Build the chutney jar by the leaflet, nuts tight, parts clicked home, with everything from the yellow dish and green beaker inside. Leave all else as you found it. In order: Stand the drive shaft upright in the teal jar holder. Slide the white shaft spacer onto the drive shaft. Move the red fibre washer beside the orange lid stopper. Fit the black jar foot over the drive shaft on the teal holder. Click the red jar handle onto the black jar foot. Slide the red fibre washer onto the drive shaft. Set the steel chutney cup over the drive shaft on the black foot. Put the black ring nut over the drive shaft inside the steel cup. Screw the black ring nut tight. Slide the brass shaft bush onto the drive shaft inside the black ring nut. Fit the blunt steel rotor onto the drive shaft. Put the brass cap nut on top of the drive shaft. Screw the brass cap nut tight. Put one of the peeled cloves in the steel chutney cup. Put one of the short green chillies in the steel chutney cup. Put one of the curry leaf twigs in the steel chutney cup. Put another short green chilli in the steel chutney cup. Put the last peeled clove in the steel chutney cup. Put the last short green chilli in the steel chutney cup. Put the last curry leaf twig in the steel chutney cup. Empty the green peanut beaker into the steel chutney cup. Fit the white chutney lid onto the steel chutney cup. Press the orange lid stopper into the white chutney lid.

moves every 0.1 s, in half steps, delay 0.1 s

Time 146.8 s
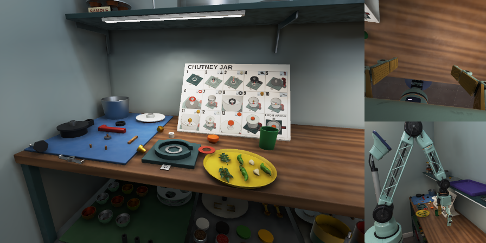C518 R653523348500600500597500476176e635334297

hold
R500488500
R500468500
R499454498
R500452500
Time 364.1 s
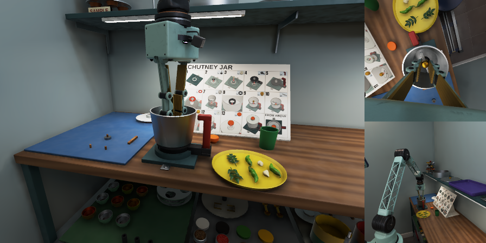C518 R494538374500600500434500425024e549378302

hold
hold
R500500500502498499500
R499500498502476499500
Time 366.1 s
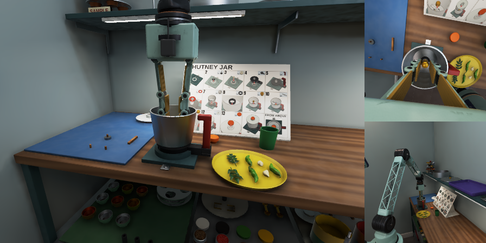C518 R494538374500600501600500495030e549377302

R500500500500420500500
R500498500500422500500
R501500502499422498500
R500500500499420498500
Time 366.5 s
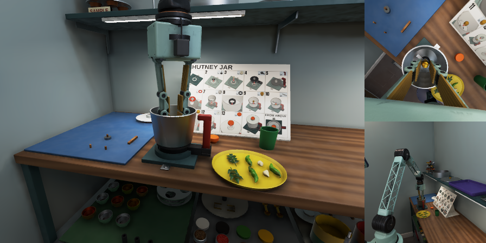C518 R494538374499600500589500546031e549377302

R498500501500420500500
R500500500500422500500
R500500500500422500500
R500502500500420500500
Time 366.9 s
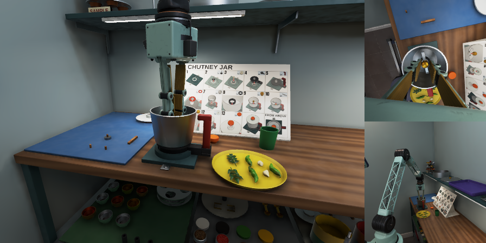C518 R494538374500600500547500588030e549378302

R502500499500420500500
R502500499500422500500
R500500500500422500500
R498500501500420500500
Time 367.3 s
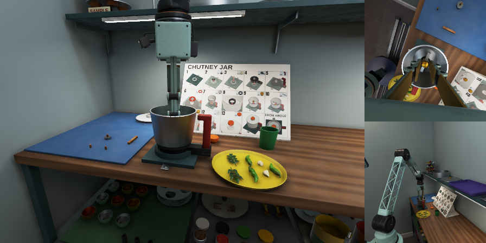C518 R495538374500600500482500598030e549378303

R500500500500420500500
R500500500500422500500
R500500500501422502500
R500500500501420502500
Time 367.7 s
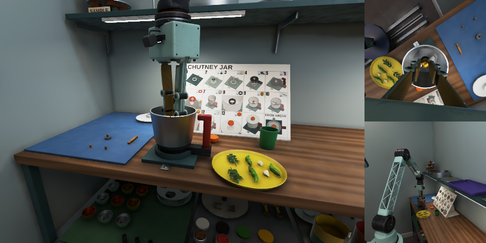C518 R494539374500600500434500575031e549378303

R502500499502420499500
R500500500502422499500
R498498501500422500500
R500500500500422500500
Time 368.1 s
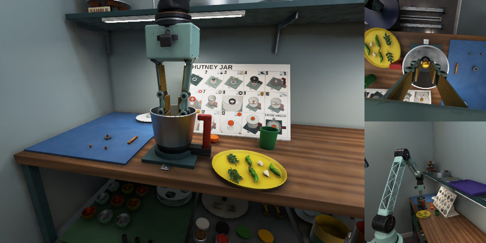C518 R495539374500600501403500525030e549377302

R500502500500420500500
R500500500500422500500
R500498500500446500500
R500500500500476500500
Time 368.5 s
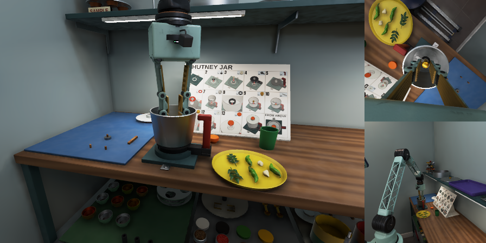C518 R495539374500600500406500466030e549377302

R500500500
R500500500500502500485
R500500500500502500500
hold
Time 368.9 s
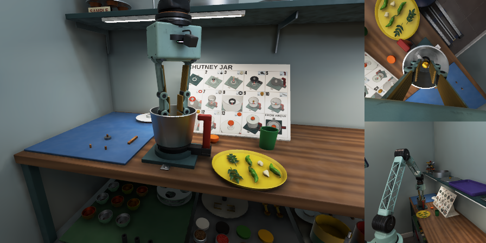C518 R495538374500600500410500456031e549377302

hold
hold
hold
R500500500500534500500
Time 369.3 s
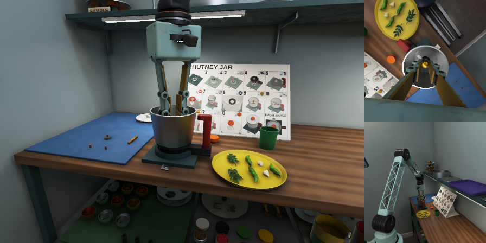C518 R494538374500600500410500456024e549377302

R500500500500566500500
R500500500500578500500
R501500502500580500500
R501500502500580500500
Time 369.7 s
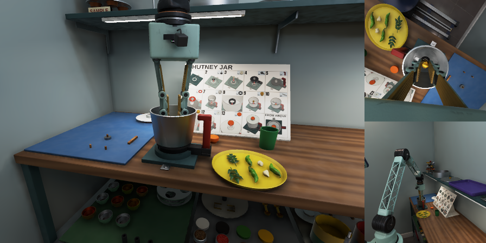C518 R494538374500600500400500494024e549377302

R501500502500580500500
R500500500500580500500
R500500500500580500500
R501500502500578500500
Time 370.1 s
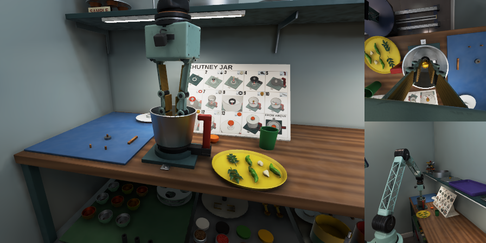C518 R494538374500600500415500553024e549377302

R501500502500578500500
R501500502500580500500
R500500500500580500500
R500500500500580500500
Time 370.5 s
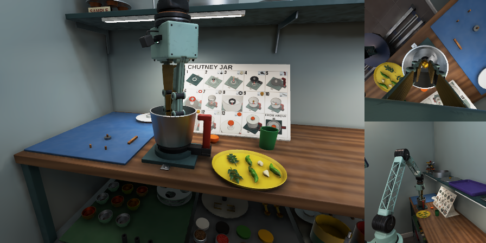C518 R494538374500600500460500592024e549378302

R501500502501580502500
R501500502501578502500
R501500502500578500500
R500500500500580500500
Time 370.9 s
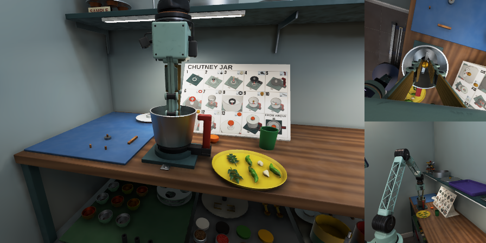C518 R494539374500600500518500598024e549377302

R500500500500580500500
R500500500500580500500
R501500502500580500500
R500500500500578500500
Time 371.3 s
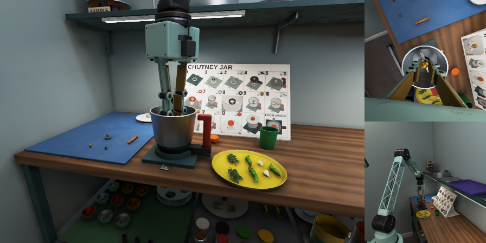C518 R494539374500600500571500570024e549377302

R500500500500578500500
R500500500500580500500
R500500500500580500500
R500500500500580500500
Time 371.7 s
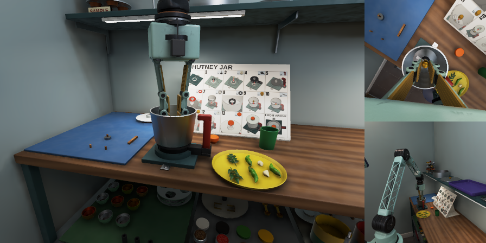C518 R494539374500600500598500517024e549378302

R500500500500580500500
R500502500500578500500
R500502500500578500500
R500500500500580500500
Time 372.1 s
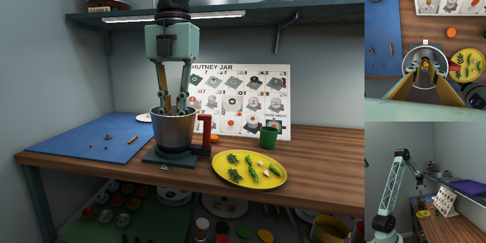C518 R494539374500600500588500452024e549378302

R500500500501580502500
R500500500501578502500
R500500500500578500500
R500500500500580500500
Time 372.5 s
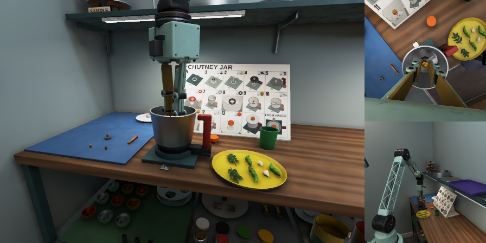C518 R494539374500600500552500414024e549378302

R500500500501580502500
R500500500501580502500
R501500502500580500500
R500500500500578500500
